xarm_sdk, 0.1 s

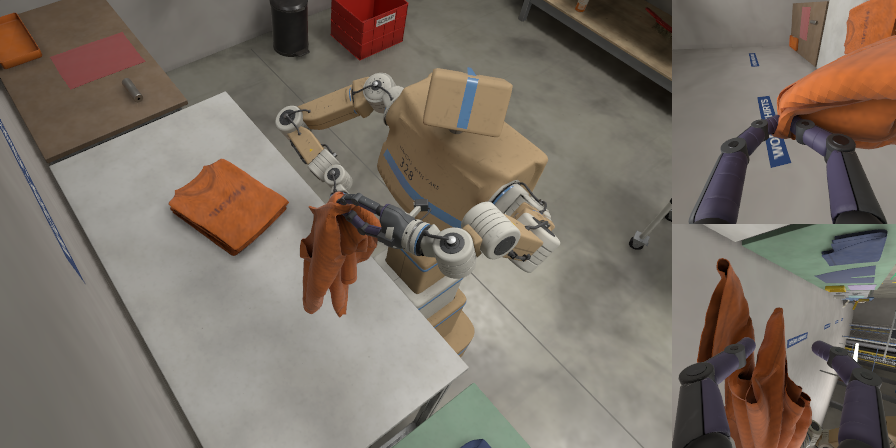R 394 30 344, 53 82 -19, -84 54 -1, 60, tips 0 -39 146, 0 38 147. L 491 136 751, 26 -93 -26, -6 25 -97, 0, tips 0 9 147, 0 -7 148. Base. Camera 888 606 1558, -36 -45 -82, -80 60 3
right.set_servo_cartesian([394.3, 30.2, 344.2, -175.5, 79.2, -118.4])
right.set_gripper_position(405)
right.move_thumb(0.0, -38.8, 146.2)
right.move_index(0.0, 37.9, 146.6)
left.set_servo_cartesian([491.3, 136.3, 750.5, -105.1, 0.4, -164.6])
left.set_gripper_position(0)
left.move_thumb(0.0, 9.3, 146.6)
left.move_index(0.0, -6.8, 147.7)
base.move(0.0, 0.0, 0.0)

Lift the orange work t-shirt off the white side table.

right.set_servo_cartesian([396.3, 26.7, 322.8, -179.9, 78.4, -125.7])
right.move_index(0.0, 37.9, 146.7)
left.set_servo_cartesian([491.6, 136.3, 750.8, -104.9, 0.3, -164.6])
left.move_thumb(0.0, -24.8, 123.3)
left.move_index(0.0, 41.0, 108.1)
